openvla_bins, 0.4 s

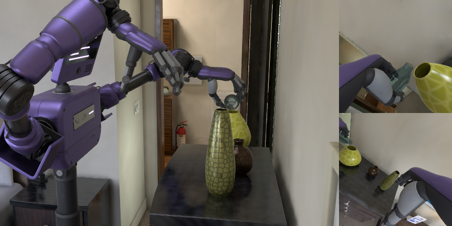R -70 -93 1434, 1 97 23, 98 3 -17, 168, tips 26 -19 216, 37 182 218, 7 183 219, -22 184 213, -49 181 180. L 320 -56 2027, 42 83 36, -91 38 16, 68, tips 28 -34 218, 37 -128 219, 7 -129 219, -22 -125 213, -48 -125 191. Camera 646, -1 -97 -23

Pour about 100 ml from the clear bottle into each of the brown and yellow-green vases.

128 128 128 128 128 128 255 128 128 128 128 128 128 128 128 128 128 128 128 128 128 128 125 116 137 75 126 138 81 128 128 128 128 128 128 128 128 128 128 128 128 128 128 128
